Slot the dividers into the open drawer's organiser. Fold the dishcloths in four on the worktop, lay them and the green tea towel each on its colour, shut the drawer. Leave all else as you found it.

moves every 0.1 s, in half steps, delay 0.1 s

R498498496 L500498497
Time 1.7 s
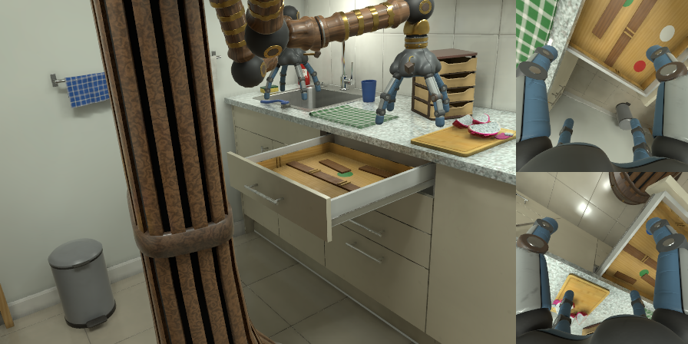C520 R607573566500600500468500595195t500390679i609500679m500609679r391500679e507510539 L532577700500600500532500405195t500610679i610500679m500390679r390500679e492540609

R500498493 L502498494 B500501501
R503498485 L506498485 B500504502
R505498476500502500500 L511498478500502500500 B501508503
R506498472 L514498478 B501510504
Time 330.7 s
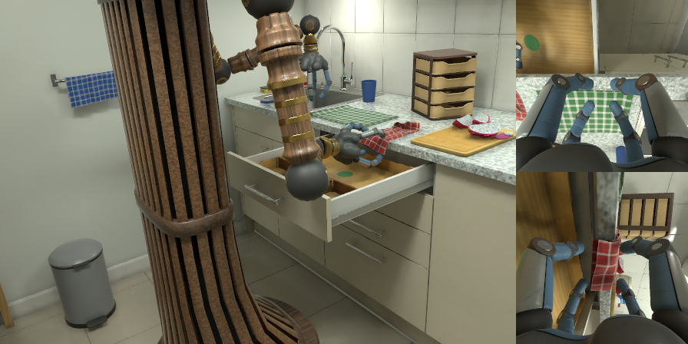C520 R599622651584517552548431446096t500442679i558500679m500558679r442500679e525596511 L555587726500600500403500523049t500535679i535500679m500465679r466500679e457554726

R508500503
R506498502
Re505500506
hold
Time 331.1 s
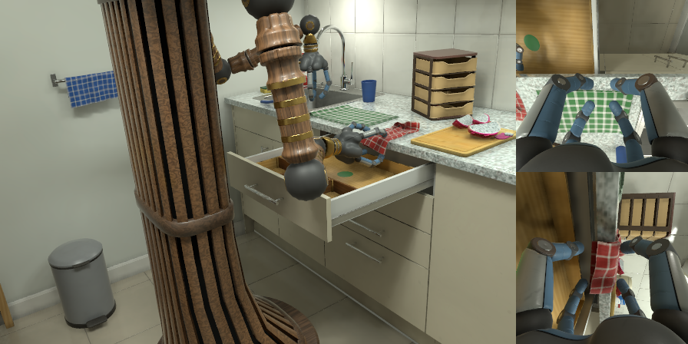C520 R600622652584517552548430446096t500442679i558500679m500558679r442500679e524596513 L555587726500600500403500523049t500535679i535500679m500465679r466500679e457554726

hold
R501494498t500502500i497500500m500497500r503500500
R501490498498502499500t500505499i493500498m500493498r508500498
R501490498t500502500i498500500m500498500r502500500
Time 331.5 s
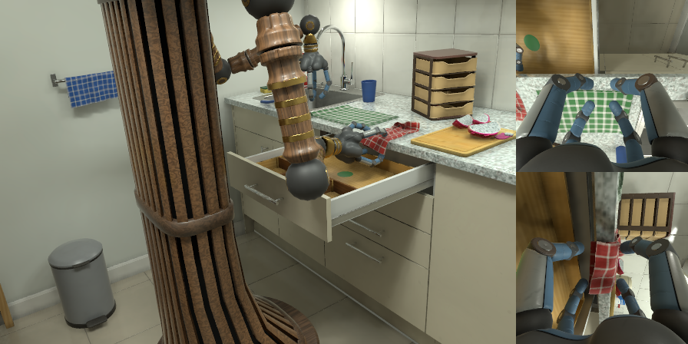C520 R601621652584517552547430446093t500444679i556500679m500557679r444500679e525596513 L555587726500600500403500523049t500535679i535500679m500465679r466500679e457554726

R500490497500500500500t500504500i496500500m500496500r505500500
R498492496t500504501i497500501m500497501
R496494495t500504500i496500500m500496500r505500500
R496494495t500504500i495500500m500496500r504500500
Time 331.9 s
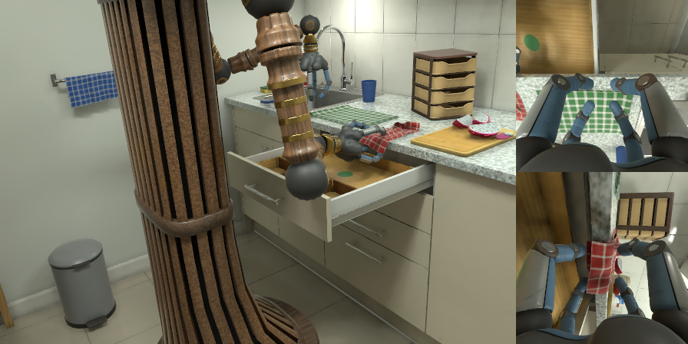C520 R600620652584517551547430446083t500449679i551500679m500552679r450500679e525596513 L555588726500600500403500523049t500535679i535500679m500465679r466500679e457554726

R494494495t500506498i491500498m500491498r508500498
R494494495t500518494i475500491m500475491r524500491
R495494494t500528488i462500482m500461482r538500482
R496494495t500527488i464500481m500464481r537500481
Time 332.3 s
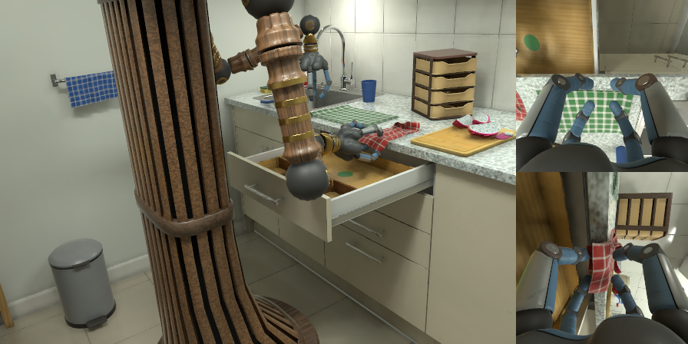C520 R599619651584517551547430446038t500469672i526500670m500526670r474500670e525596512 L555587726500600500403500523049t500535679i535500679m500465679r466500679e457554726

R496496495t500518493i477500489m500477489r523500489
R494496495t500506500i494500501m499494500r507500500
R494496495t500498505i503500507m497500505r500503505
R496496495t500496505i507500508m498505506r496503506
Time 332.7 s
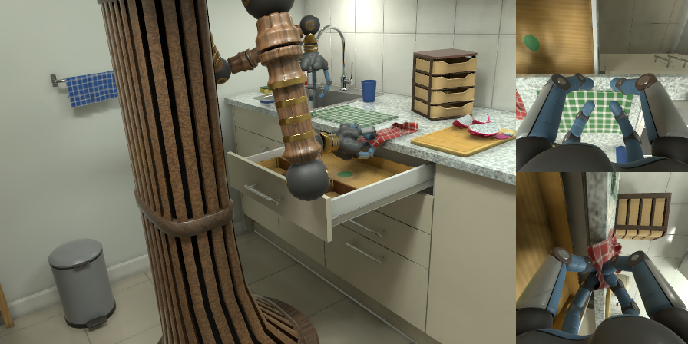C520 R598618650584517551547430446011t500482669i510500665m502513666r488498666e525595511 L555587726500600500403500523049t500535679i535500679m500465679r466500679e457554726

R496496495t500495504i508500506m498506505r495502505
R496496495t500494504i509500506m499508505r492501505
R496494495t500492505i512500506m500511506r488500506
R496494495t500492505i513500507m500512507r486500507
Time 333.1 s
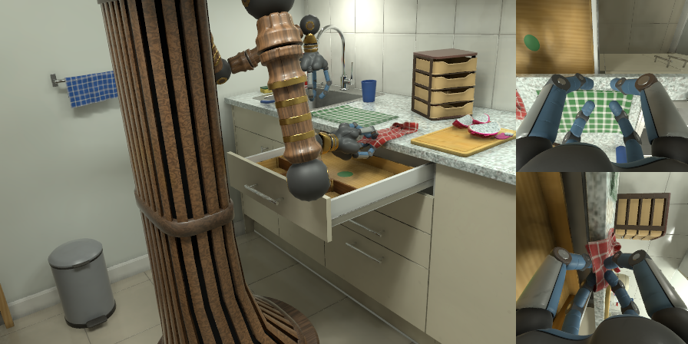C520 R598618650584517551547430446025t500476674i520500673m500521673r481500673e525595511 L555587726500600500403500523049t500535679i535500679m500465679r466500679e457554726

R496496495m500509505
hold
Rt500499501
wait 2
R497498498t500503499i496500499m500496499r504500499
R492498497502498501500t500510496i485500494m500486494r514500494
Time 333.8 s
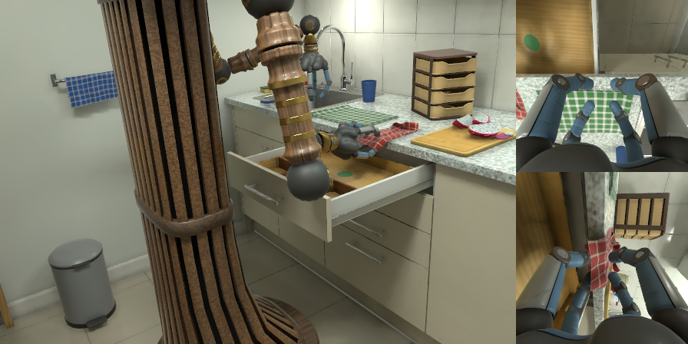C520 R597617649584517551547430446043t500469679i531500679m500531679r469500679e525595510 L555587726500600500403500523049t500535679i535500679m500465679r466500679e457554726

R492498494t500520490i472500485m500472485r528500485
R495498494t500527484i463500475m500463475r537500475
R495498494t500521487m500472480r528500480
R495498494t500516490i479500485m498478485r522502485
